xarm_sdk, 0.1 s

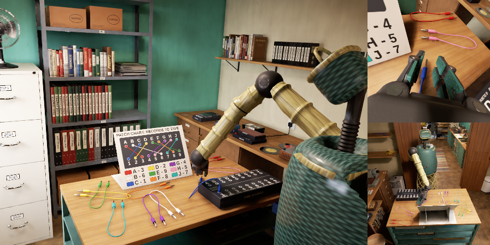R 865 -45 881, 60 -48 -64, -62 -79 1, 31. Camera -450 802 1575, 85 -46 -26, -46 -88 5
arm.set_servo_cartesian([865.3, -44.8, 880.5, 179.1, -50.1, -37.4])
arm.set_gripper_position(233)

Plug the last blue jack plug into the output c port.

arm.set_servo_cartesian([864.9, -43.7, 874.2, 179.2, -50.1, -37.3])
